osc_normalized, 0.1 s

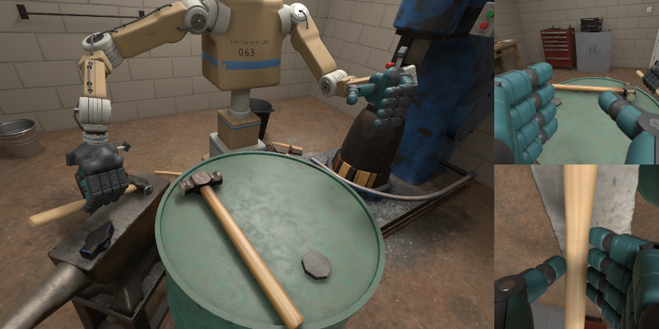R 371 -710 87, 19 -23 -95, 85 53 4, 25, tips 0 -26 179, 43 25 183, 14 25 183, -14 25 183, -43 25 183. L 701 -15 431, 26 -96 -9, -96 -26 -4, 59, tips 0 44 180, 43 -41 183, 14 -41 183, -14 -41 183, -43 -41 183. Camera 1063 -626 647, -68 45 -58, 50 86 9

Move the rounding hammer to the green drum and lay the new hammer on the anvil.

[0.012, -0.025, -0.065, 0.083, 0.047, -0.006, 0.86, 0.000, 0.000, 0.000, 0.000, 0.000, 0.000, 0.000, 0.000, 0.000, 0.000, 0.000, 0.000, 0.000, 0.000, 0.000, 0.000, 0.000, 0.000, 0.000, 0.000, 0.000, 0.24, 0.000, 0.000, 0.000, 0.000, 0.000, 0.000, 0.000, 0.000, 0.000, 0.000, 0.000, 0.000, 0.000, 0.000, 0.000]
